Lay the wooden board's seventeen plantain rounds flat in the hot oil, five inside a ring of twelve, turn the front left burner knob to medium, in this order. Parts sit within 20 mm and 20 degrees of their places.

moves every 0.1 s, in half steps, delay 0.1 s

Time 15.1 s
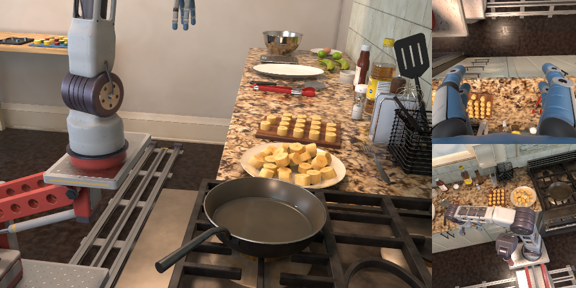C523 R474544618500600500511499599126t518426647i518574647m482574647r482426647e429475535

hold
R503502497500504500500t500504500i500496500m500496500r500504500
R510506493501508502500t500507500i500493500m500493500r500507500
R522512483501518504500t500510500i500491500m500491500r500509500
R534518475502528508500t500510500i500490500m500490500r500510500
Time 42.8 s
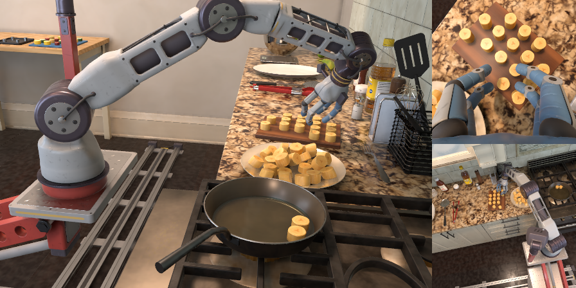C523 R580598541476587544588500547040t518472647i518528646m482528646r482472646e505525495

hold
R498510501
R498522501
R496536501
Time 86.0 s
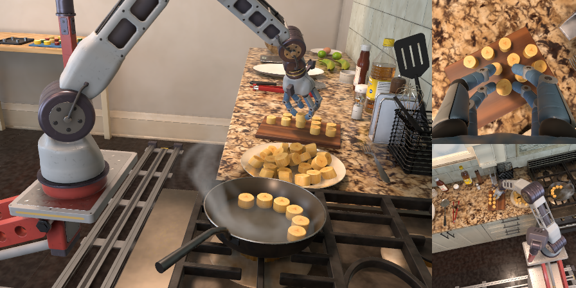C523 R575598555533587537575500434026t518479647i518521646m482522647r482478647e478497502

R493484485r500503499
R485468465m500497499r500504499
R474456439503500501500
R467452416503500503500
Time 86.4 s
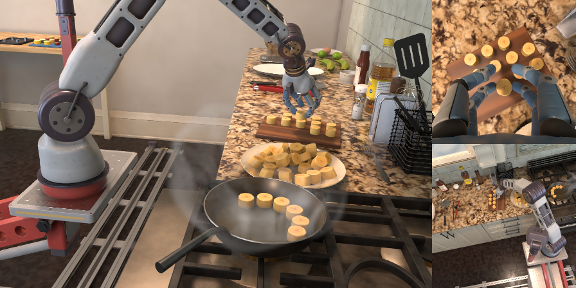C523 R573594551533587537575500434026t518479647i518521646m482522647r482478647e473493498

R463458403504498505500
R459470398504498507500m500496499r500504499
R456478394507498508500
R457484396507498508500
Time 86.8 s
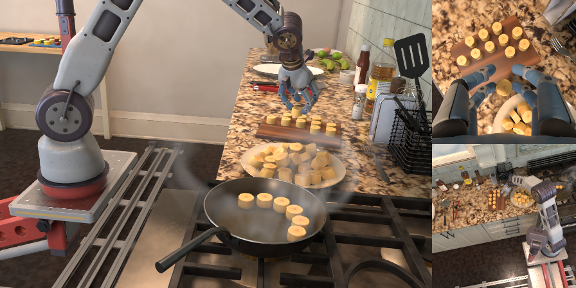C523 R566587533531586540575504434026t518479647i518521646m482522647r482478647e467488490

R458486394507498508500
R458488394505498509500m500496498r500505499
R458488394505498509500
R456486394505498509500
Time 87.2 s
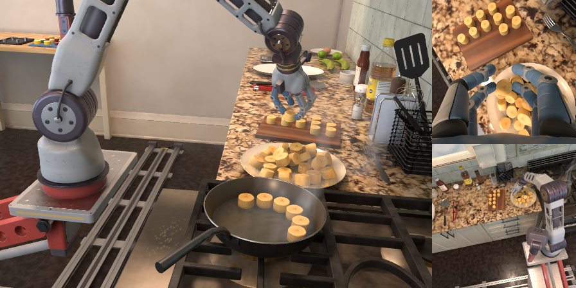C523 R556584509525586545576512436026t518479647i518521646m482522647r482478647e458483478

R458486394507498508500
R458488394507498508500m500495499
R458490394507498508500
R458490394505498509500
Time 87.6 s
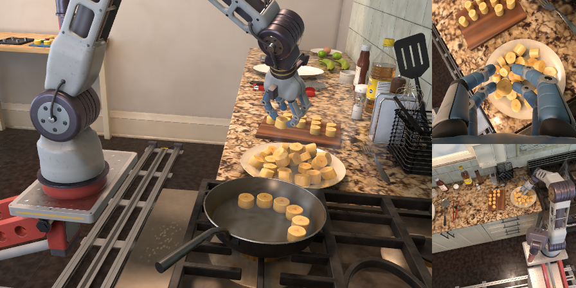C523 R548581488520585549576519438026t518479647i518521646m482522646r482479647e454482470

R458492394505498509500
R458494394504498507500
R458496394505498509500r500505498
R456496394505498509500
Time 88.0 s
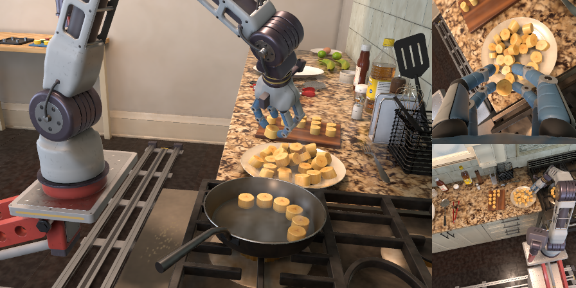C523 R539579466515584553575525439026t518479647i518521646m482522646r482479647e453482462

R458500394505498509500m500494499
R458500394506498506500
R458504394507498508500
R457504392505498509500m500494499r500505499
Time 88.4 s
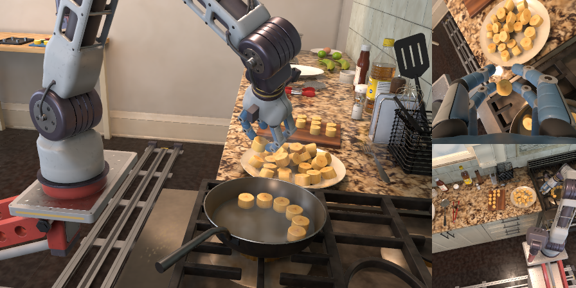C523 R530579444510582557575532441026t518479647i518521646m482522647r482479646e454485452

R458506394505498509500
R460512401504498507500
R465526415504498505500
R474532437
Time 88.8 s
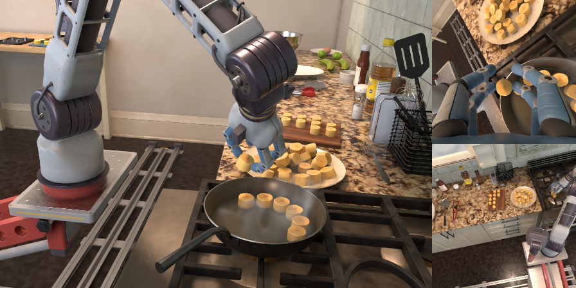C523 R523580426506580560573537443026t518479647i518521646m482521647r482478647e455488443

R484530463501500502500
R493520483
Rm500494498
Rr500506499
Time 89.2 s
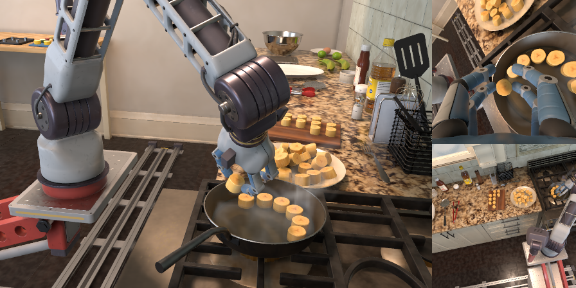C523 R519586417504580560573539444026t518479647i518521646m482521647r482478647e457492437

hold
hold
hold
R500514500r500507498
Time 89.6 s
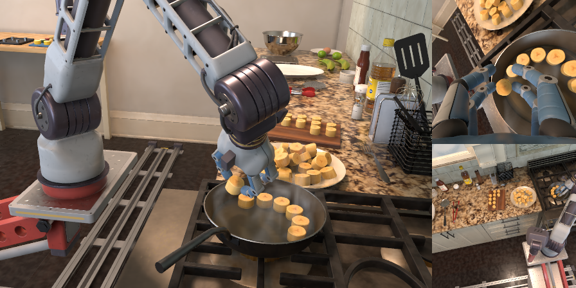C523 R519586417504580560573539444026t518479647i518521646m482521647r482478647e457492437

R500530500
R500546500
R500550500
R500544500
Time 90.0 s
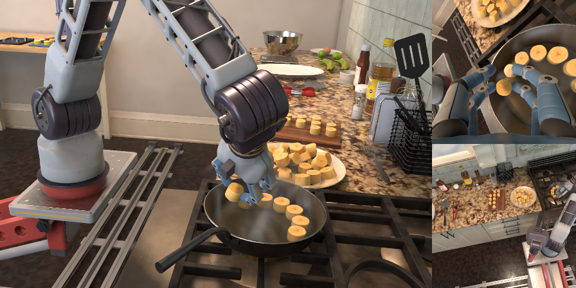C523 R519591417504580560573539444026t518479647i518521646m482521647r482478647e459493435

R500528500t500498500i500501500m500496498r500505498
R500512500t500495500i500505500m500500498r500501498
Rt500494500i500506500m500502498r500499498
Rm500504499r500498499
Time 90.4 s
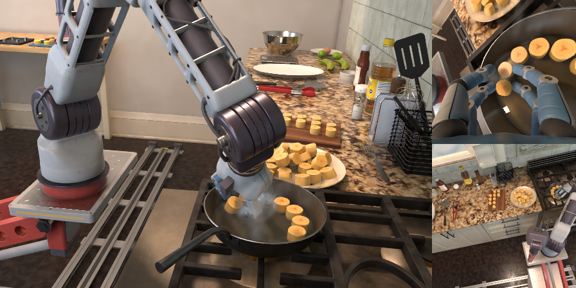C523 R519598417504580560573539444032t518476647i518524646m482522646r482478646e461495433

Rm500504500r500498499
Rm500504501r500497500
Rr500497501
Rm500502501r500497501
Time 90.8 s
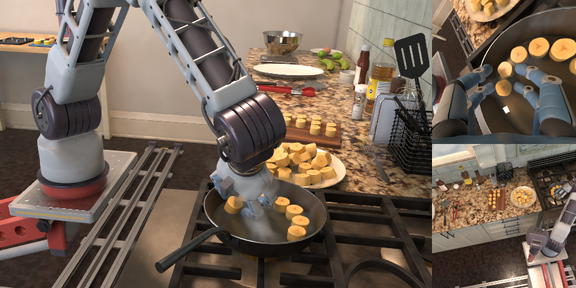C523 R519598417504580560573539444038t518473647i518527646m482526646r482475645e461495433

Rm500501501r500498501
hold
hold
hold
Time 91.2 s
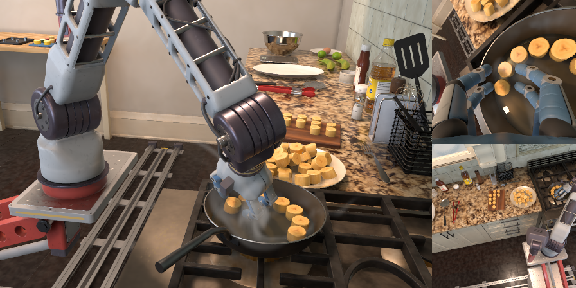C523 R519598417504580560573539444038t518473647i518527646m482527647r482473646e461495433

R500484500
R500464500
R503432503
R507410510
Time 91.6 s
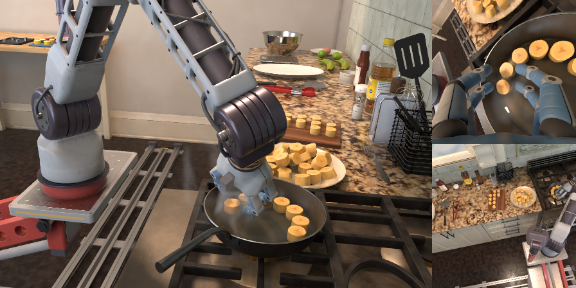C523 R519593417504580560573539444038t518473647i518527646m482527647r482473646e459493436

R518412536497500499500
R533434563497500497500t500499500i500501500
R545464589496502495500
R550488598496502493500
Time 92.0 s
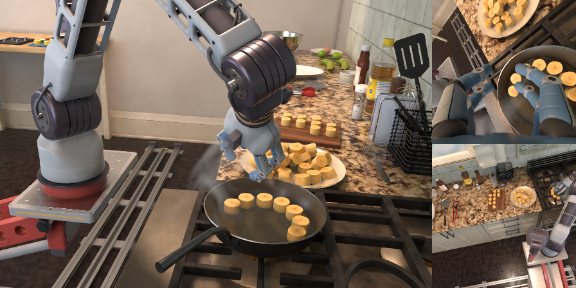C523 R524577426505581559574537443039t518472647i518527646m482527647r482473646e455487446

R552500605496502493500
R554502605496502493500m500501500r500499500
R554504605495502491500
R552504605495502491500
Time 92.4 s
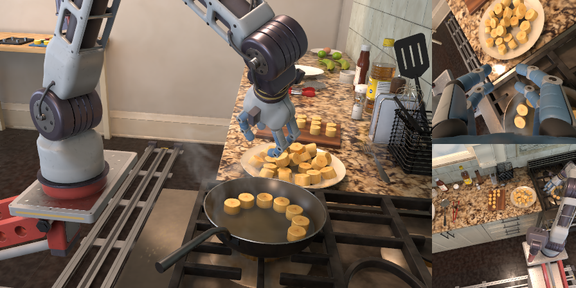C523 R534577447510583556574531441040t518472647i518528646m482528647r482472646e455484456

R552506605493502492500
R552506605494502494500
R554508605493502492500
R554510605495502491500
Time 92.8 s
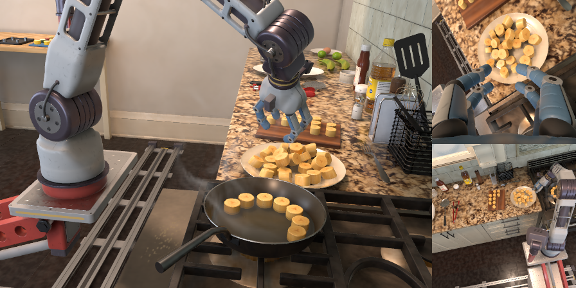C523 R544578465514584552575525439040t518472647i518528646m482528647r482472646e456483463

R552512605495502491500
R552514605495502491500
R552514605493502492500
R553516603493502492500
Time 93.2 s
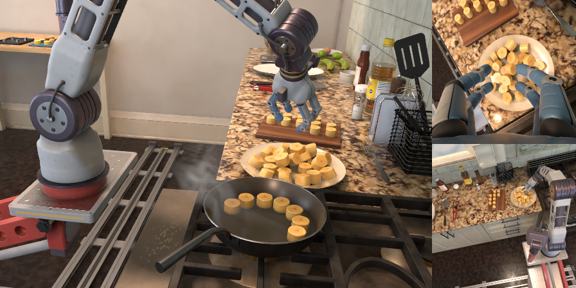C523 R554581487519585549576519437040t518472647i518528646m482528647r482472646e460484471

R553516603493502492500
R554516605495502491500
R552514605495502491500
R551518603493502492500
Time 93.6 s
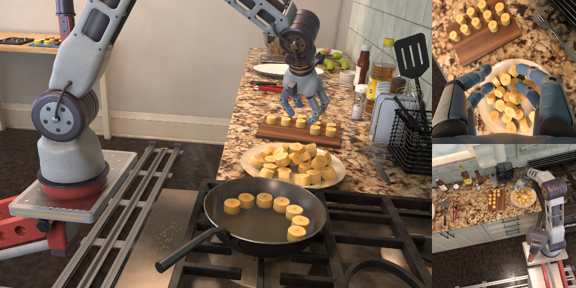C523 R567584511525586544576511435040t518472647i518528646m482528647r482472646e468488481

R551518603493502492500
R554520605495502491500
R553526603495502491500
R550534599496502493500
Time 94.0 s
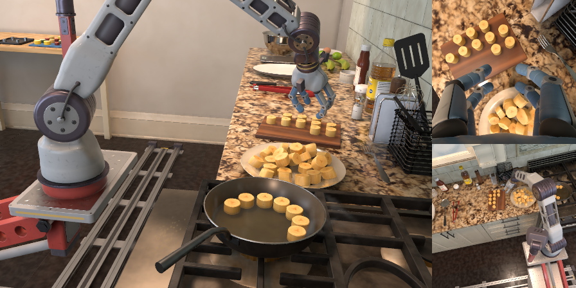C523 R577588532530587540575504434040t518472647i518528646m482528647r482472646e476494492

R545540589496500495500
R538542574499500496500
R526534550
R515524529
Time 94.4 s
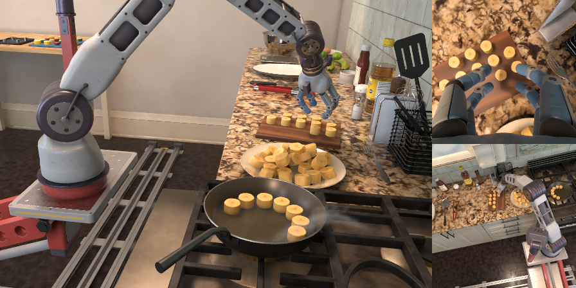C523 R585595547532587537575500434040t518472647i518528646m482528647r482472646e483501499

R506510513
hold
R500500500
hold
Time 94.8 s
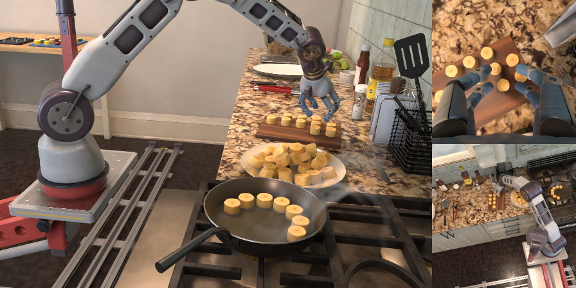C523 R587598552533587538575500434040t518472647i518528646m482528647r482472646e485503501

hold
R500510500
R500522500
R498538501
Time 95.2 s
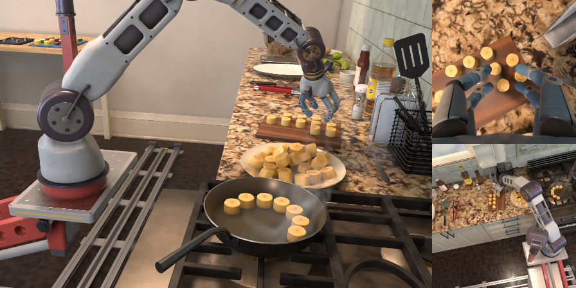C523 R587599551533586538575500434040t518472647i518528646m482528647r482472646e486504501

R496544501t500502500i500499500m500498500r500501500
R496540501t500505500i500495500m500495500r500504500
R498526501t500505500m500495500
R500512500t500505500i500495500m500495500r500504500
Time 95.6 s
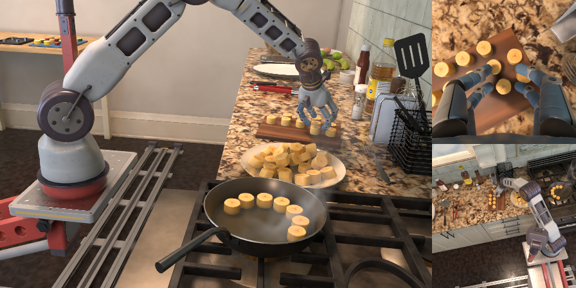C523 R586607552533587538575500434034t518475647i518525646m482525647r482474646e488506502

Ri500496500r500504500
Rt500505499i500494499m500493499r500506499
R500498500t500501500i500499500m500499500r500501500
R500482500t500499500r500502500
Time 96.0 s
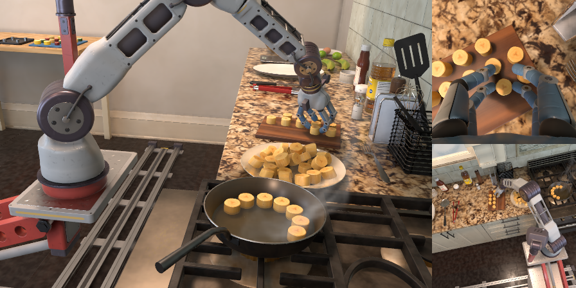C523 R587608552533586538575500434023t518481646i518520646m482521647r482478646e488507502

R501464502
R501452502t500499500m500499500
R500456500
R500470500r500503500
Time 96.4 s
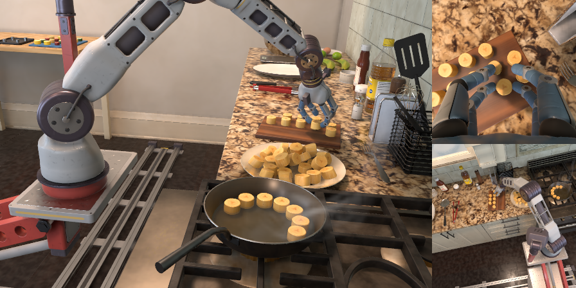C523 R587602552533586538575500434026t518479647i518521646m482522647r482478647e487505502

Rm500498499
Rm500497499
hold
hold
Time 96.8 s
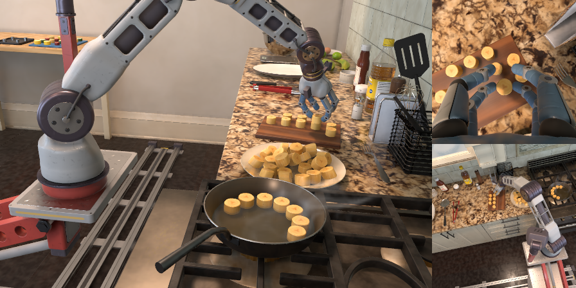C523 R587598552533587538575500434026t518479647i518521646m482522647r482478647e485503501

R494488489
R487474473m500497499
R472456446501498502500m500496499r500503499
R461452424501494504500
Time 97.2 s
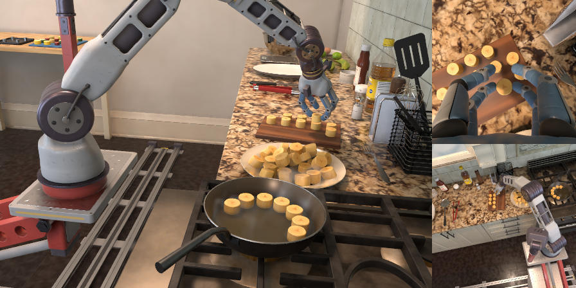C523 R585595548533586538575500434026t518479647i518521646m482522647r482478647e482500498

R452454406504490505500
R449466399506490506500
R447476393506488506500r500504499
R447484393505486509500
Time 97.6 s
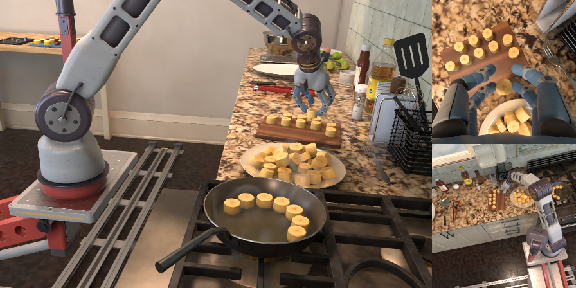C523 R575587529528586542579505439026t518479647i518521646m482522647r482478647e473491487

R445488392505486509500m500496499
R445488392505486509500
R445486392505484509500
R447488393505484509500m500495499
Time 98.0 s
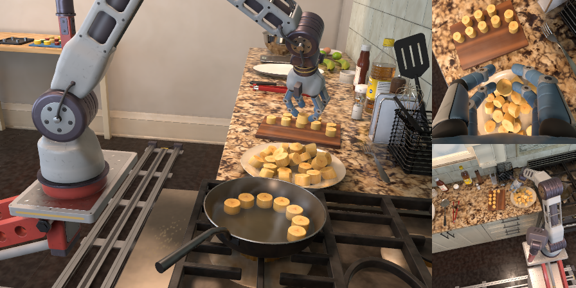C523 R565584510520586547583510446026t518479647i518521646m482522647r482478647e469488479

R445490393504486511500
R445488392504486511500
R447488391503486510500
R447488391505484509500r500505498
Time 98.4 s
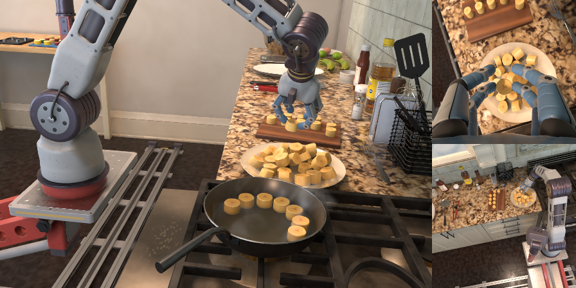C523 R554582489510585551588517455026t518479646i518521646m482521647r482478647e465486470

R447490393503484510500
R447494391504486511500
R447494391504486511500
R447496391503486510500
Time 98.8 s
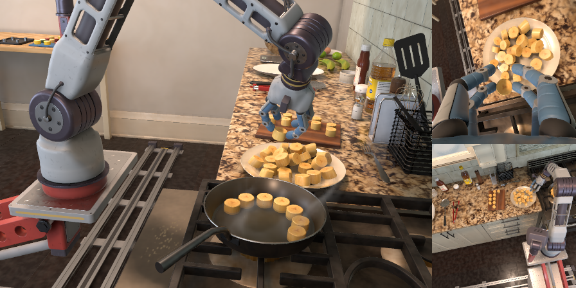C523 R543580467500584554591523465026t518479647i518521646m482522647r482479646e463487461

R447498391501484510500m500495499
R445502392501484510500
R447504391502484512500r500505499
R447502391501486510500
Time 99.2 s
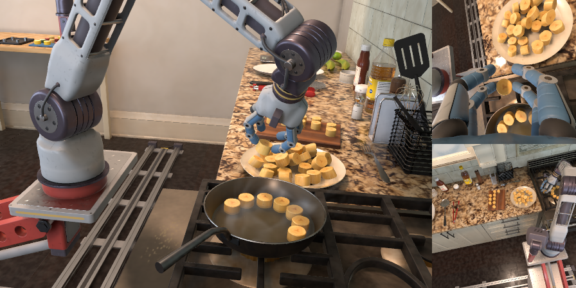C523 R530579442488582556592530476026t518479647i518521646m482522647r482479646e464490449

R447506391501486510500m500494499
R445506393501486510500
R453518404501488510500
R460530420501490508500m500494498
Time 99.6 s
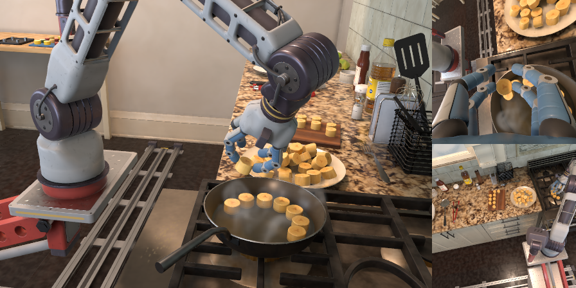C523 R519580420477580555592537485026t518479647i518521646m482521647r482479647e465495438

R472534446
R484528469
R494516489498498501500
hold
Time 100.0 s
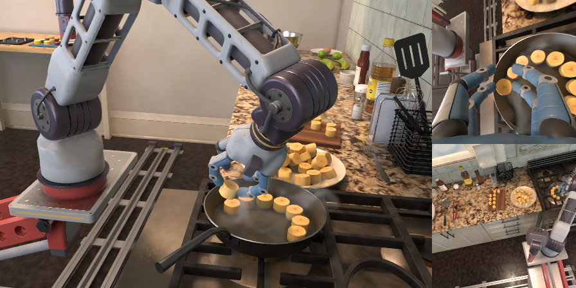C523 R514586410474579555591539488026t518479647i518521646m482521647r482478647e466499433

hold
Rr500506499
hold
R502508499m500495498
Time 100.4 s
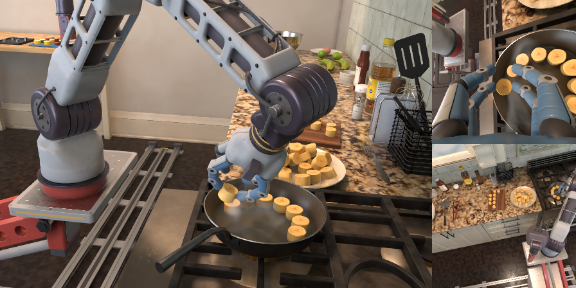C523 R514586410473580554591539488026t518479646i518521646m482521647r482478647e466499433

R502522499
R502538499
R500548500r500506498
R501546502
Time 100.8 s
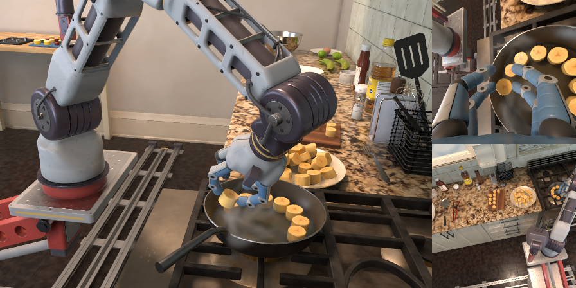C523 R515590410473580554591539488026t518479647i518521646m482521647r482479647e467500432

R501534502
R502520499t500496500i500504500m500498498r500502498
Rt500494500i500507500m500502498r500498498
R500502500i500506500m500503499r500497499
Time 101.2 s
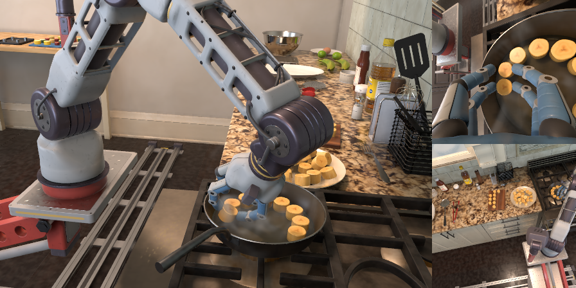C523 R515598410473579554591539488030t518477647i518523646m482522646r482478646e470503430

Rt500497500m500504500r500497500
Rm500504501r500496501
hold
Rm500502501
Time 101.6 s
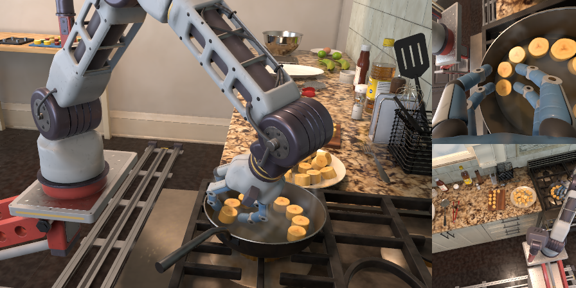C523 R515598410473580554591539488039t518473647i518527646m482526646r482474646e469502431

hold
Rr500499500
hold
hold
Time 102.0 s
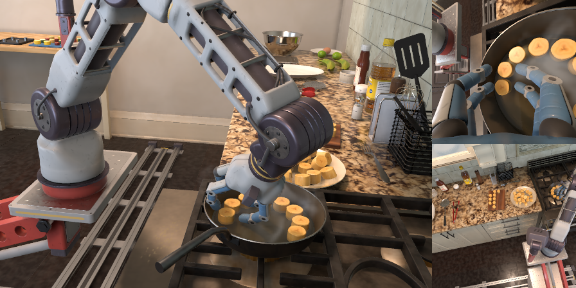C523 R515598410473580554591539488039t518473647i518528646m482527646r482473646e469502431

R500484500
R500464500
R503432503
R507412510
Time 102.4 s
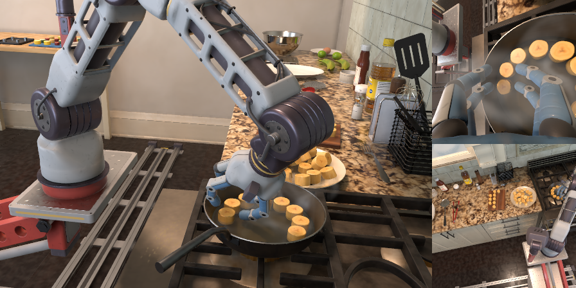C523 R515593410473580554591539488039t518473647i518528646m482527646r482473646e468500432

R521412533499500498500
R535434558498500494500
R549466583500502494500
R557488595499502492500
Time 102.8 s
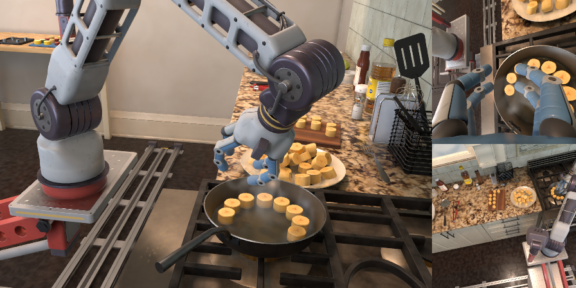C523 R520577419475581553592536488039t518473647i518528646m482527646r482473646e465494441

R561502600499502492500
R559500601499502492500t500499500i500501500m500501500r500499500
R559504599499502492500
R560504598499502492500
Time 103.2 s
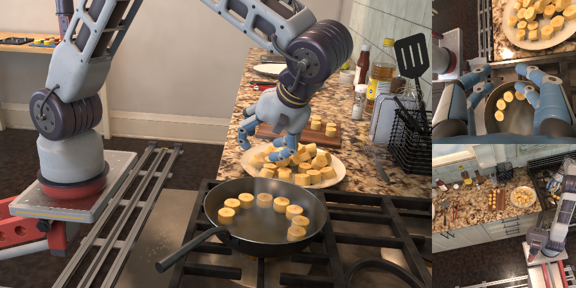C523 R532577439480582553594532486040t518472647i518528646m482528646r482472646e468492450

R561504600499502490500
R561506600499502490500
R559508599499502490500
R560510598499502490500
